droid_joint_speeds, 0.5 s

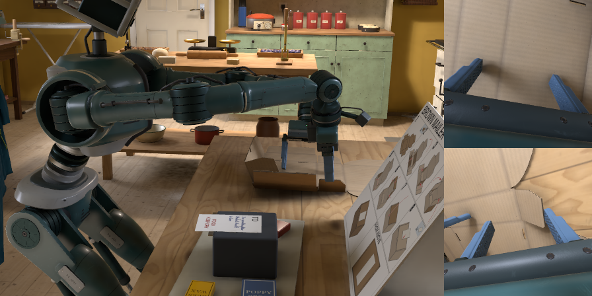R joints 99 15 -95 45 -71 82 -152, 638 -109 71, 9 26 -96, 3 -97 -26, 82. L joints 85 23 -82 65 107 -74 -53, 578 48 18, -1 -50 -87, -100 2 0, 110. Torso joints 249. Base. Camera 646 -1492 500, -18 94 -27, 98 19 1

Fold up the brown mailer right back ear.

[-0.07, -0.12, 0.09, -0.05, 0.25, -0.20, 0.01, 0.27, 0.01, 0.00, 0.00, 0.01, 0.00, 0.00, 0.01, 0.00, -0.002, 0.000, 0.000, 0.002]
